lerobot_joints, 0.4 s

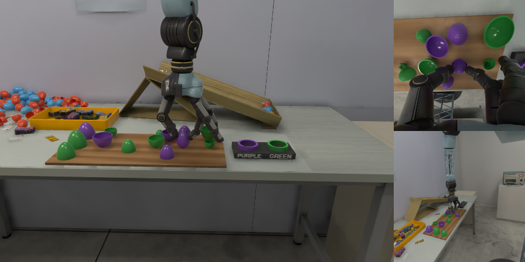R joints 19 86 -1 88 12 6 60, 618 -202 58, 1 0 -100, 0 -100 0, 24, tips 0 -24 176, 30 95 176, 0 23 178, -30 108 171. Torso joints 910. Camera -148 -324 355, 93 10 -35, 11 -99 1
{"j1.pos": 18.9, "j2.pos": 86.2, "j3.pos": -1.1, "j4.pos": 87.8, "j5.pos": 11.5, "j6.pos": 5.7, "j7.pos": 59.8, "grip.pos": 16, "thumb_x.pos": 0.0, "thumb_y.pos": -24.5, "thumb_z.pos": 176.2, "index_x.pos": 30.3, "index_y.pos": 94.9, "index_z.pos": 176.0, "middle_x.pos": 0.0, "middle_y.pos": 23.1, "middle_z.pos": 178.4, "ring_x.pos": -30.3, "ring_y.pos": 107.6, "ring_z.pos": 170.6, "t1.pos": 909.6}

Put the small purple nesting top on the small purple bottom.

{"j1.pos": 18.9, "j2.pos": 83.9, "j3.pos": -0.9, "j4.pos": 91.2, "j5.pos": 11.6, "j6.pos": 4.7, "j7.pos": 59.6, "grip.pos": 19, "thumb_x.pos": 0.0, "thumb_y.pos": -28.8, "thumb_z.pos": 176.2, "index_x.pos": 30.3, "index_y.pos": 100.9, "index_z.pos": 173.0, "middle_x.pos": 0.0, "middle_y.pos": 26.2, "middle_z.pos": 178.5, "ring_x.pos": -30.3, "ring_y.pos": 111.1, "ring_z.pos": 168.1, "t1.pos": 909.7}
